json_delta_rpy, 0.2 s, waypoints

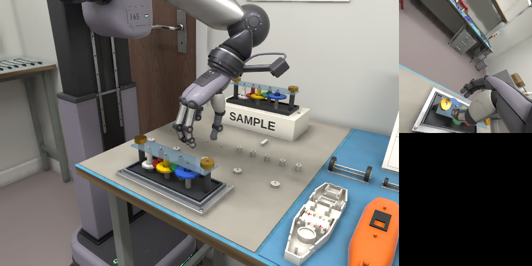R 531 -252 119, 0 0 -100, -38 -92 0, 33, tips 12 17 104, 20 62 105, 5 62 105, -8 34 56. Base. Camera 822 -649 342, -55 73 -40, 80 60 0

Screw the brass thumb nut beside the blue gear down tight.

{"arm": {"position": {"x": -23.5, "y": 4.6, "z": 48.6}, "rotation": {"roll": 0.0, "pitch": 0.2, "yaw": 0.0}, "thumb": {"thumb_x": -0.7, "thumb_y": -0.8, "thumb_z": 0.0}, "index": {"index_x": -0.1, "index_y": 0.2, "index_z": 0.1}, "middle": {"middle_x": 0.0, "middle_y": -0.1, "middle_z": 0.0}, "ring": {"ring_x": 0.0, "ring_y": 0.1, "ring_z": -0.2}}, "base": {"forward": 0.1, "left": -0.1, "turn_left": 0.0}}
